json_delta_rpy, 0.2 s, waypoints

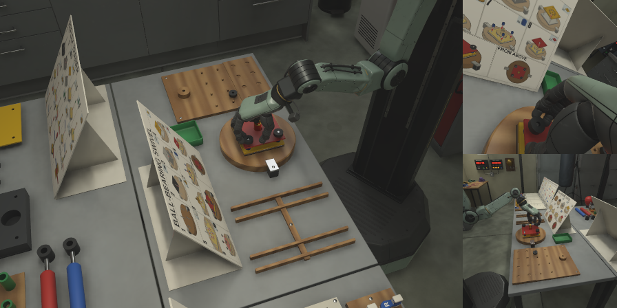R 540 -207 79, 1 0 -100, 51 -86 1, 39, tips 20 31 149, 33 90 151, 9 89 151, -13 49 80. Base. Camera 1275 382 1071, -49 -45 -75, -67 75 -2

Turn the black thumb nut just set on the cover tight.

{"arm": {"position": {"x": -8.8, "y": -26.4, "z": -2.8}, "rotation": {"roll": 0.3, "pitch": 0.7, "yaw": -0.5}, "grip": 0.27, "thumb": {"thumb_x": -0.3, "thumb_y": 0.0, "thumb_z": 0.1}, "index": {"index_x": -2.5, "index_y": -8.1, "index_z": -1.1}, "middle": {"middle_x": -0.9, "middle_y": -9.2, "middle_z": -1.9}, "ring": {"ring_x": 0.0, "ring_y": 0.0, "ring_z": 0.1}}, "base": {"forward": -0.3, "left": 0.0, "turn_left": 0.0}}
